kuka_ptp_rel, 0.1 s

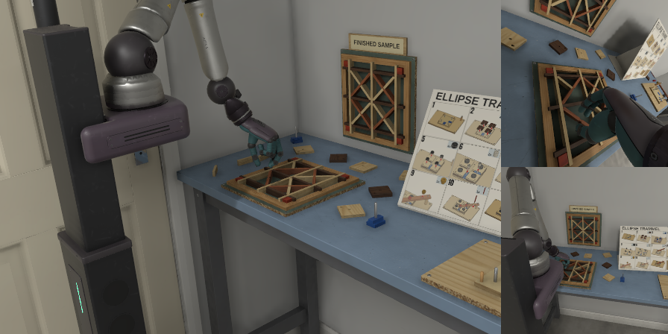R joints -29 54 -14 126 49 -23 14, 419 22 949, -5 5 -100, 75 -66 -7, 21, tips 14 30 124, 24 67 126, 7 66 126, -9 40 66, -22 39 60. Torso joints 887. Base. Camera -475 -1225 1508, 53 78 -35, 81 -59 -8

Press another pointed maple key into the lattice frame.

PTP_REL {A1 1.34, A2 -0.34, A3 0.83, A4 -0.78, A5 -4.10, A6 -0.32, A7 -1.07}
GRIP(20.6)
